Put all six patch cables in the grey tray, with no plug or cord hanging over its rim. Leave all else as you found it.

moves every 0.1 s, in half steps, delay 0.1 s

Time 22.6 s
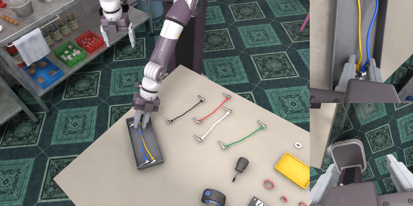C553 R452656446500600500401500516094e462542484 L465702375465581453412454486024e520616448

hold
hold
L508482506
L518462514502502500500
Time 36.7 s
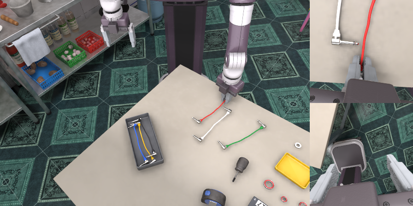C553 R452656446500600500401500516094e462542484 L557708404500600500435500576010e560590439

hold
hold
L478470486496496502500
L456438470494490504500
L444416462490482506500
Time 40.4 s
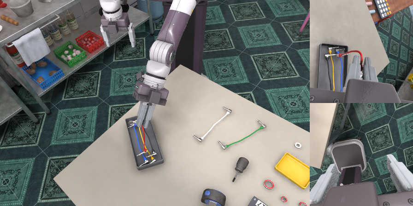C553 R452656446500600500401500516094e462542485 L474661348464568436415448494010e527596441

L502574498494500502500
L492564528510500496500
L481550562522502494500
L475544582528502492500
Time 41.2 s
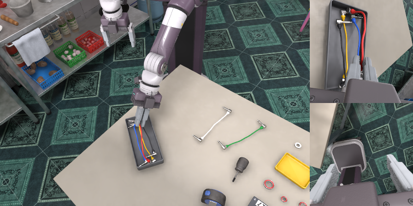C553 R452656446500600500401500516094e462542485 L467687368466580451412455487010e522605445

L490566532
L496546520
L500526512498500502514
L502510506
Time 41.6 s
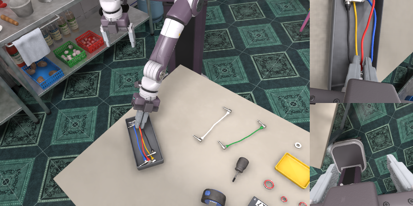C553 R452656446500600500401500516094e462542484 L465699373465581453412454486012e521616448

hold
hold
hold
hold
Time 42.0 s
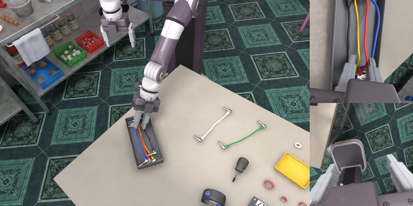C553 R452656446500600500401500516094e462542484 L465700373464581453413454486024e521617448

L508482508
L518462514502502498500
L536442522508504492500
L554432528516506484503
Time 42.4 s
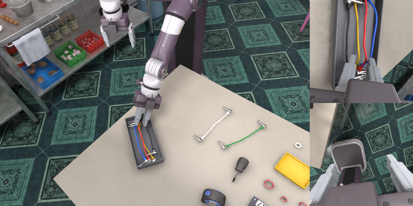C553 R452656446500600500401500516094e462542484 L467696375465582454412455487024e521610447

L572446525516514478500
L586474519512524476500
L588494515504528478500
L588502513500530482503
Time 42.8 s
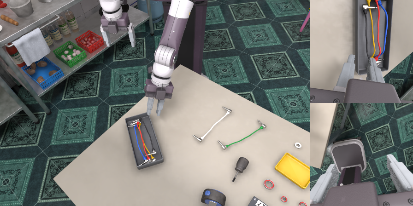C553 R452656446500600500401500516094e462542484 L483687380473590465405469495027e526592445

L586506511500530484500
L586508511504530482500
L584508511502530482500
L584508511500530484504
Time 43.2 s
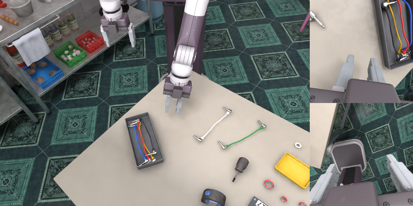C553 R452656446500600500401500516094e462542484 L501689382477593471403481516030e534587444

L586506511504530484500
L586506513508532482500
L584508513510532480500
L584508511510532480504
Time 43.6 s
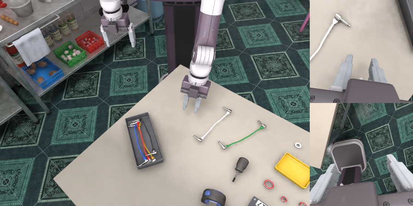C553 R452656446500600500401500516094e462542484 L518691384482596478408492538034e543585442

L584508511510532482500
L584508511510532484500
L584508511512532484500
L580506511512530486504
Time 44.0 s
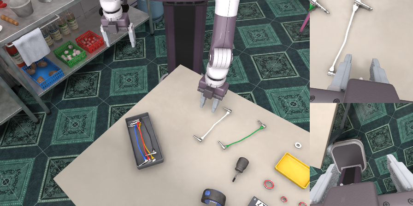C553 R452656446500600500401500516094e462542484 L536693386490599488419499559038e551585439

L572506509510528488500
L564504509510524488500
L552502508508520490500
L540502506506516494500
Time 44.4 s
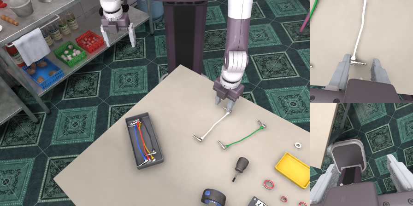C553 R452656446500600500401500516094e462542484 L551694387497600497432500573042e557587437

L526502504504510496500
L516500504502506496500
hold
hold
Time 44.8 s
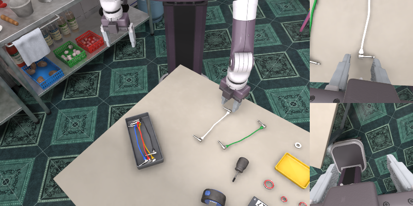C553 R452656446500600500401500516094e462542484 L556695388500600500437500578042e560588436

hold
hold
L494520496500494500487
L490544492500490500500
L490554492500490500500
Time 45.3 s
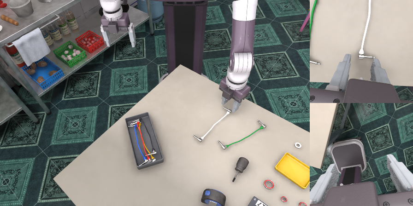C553 R452656446500600500401500516094e462542484 L555696387500600500436500577028e560590436

L494548494
L498534500
L498520502498498500500
L500508502
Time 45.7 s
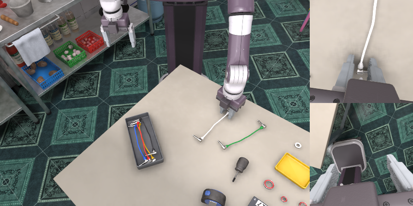C553 R452656445500600500401500516094e462542485 L554707386500600500433500574029e559600435

hold
hold
hold
L500500502500500500472
hold
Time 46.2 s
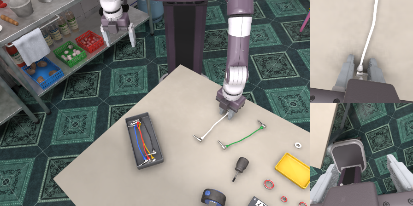C553 R452656446500600500401500516094e462542484 L554708386500600500432500573029e559601435

hold
L500500502500500500507
hold
hold
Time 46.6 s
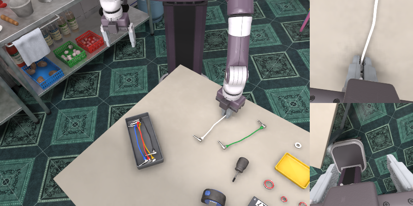C553 R452656446500600500401500516094e462542484 L554707386500600500432500573015e559601435

hold
hold
L500496502500500500483
hold
L500496502
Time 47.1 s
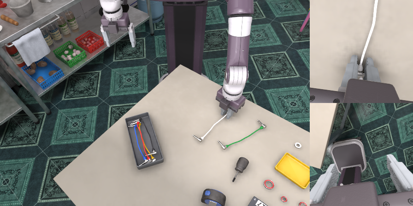C553 R452656446500600500401500516094e462542484 L554707386500600500432500573010e559601435

hold
hold
hold
L486472488498496502500
L468444474494490504500
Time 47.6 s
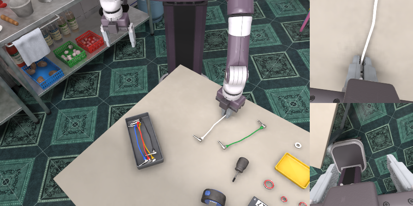C553 R452656446500600500401500516094e462542484 L553707386500600500432500573010e559601435

L454426464490482506500
L446420462486476508500
L440416457486472512500
L436418455486470514500
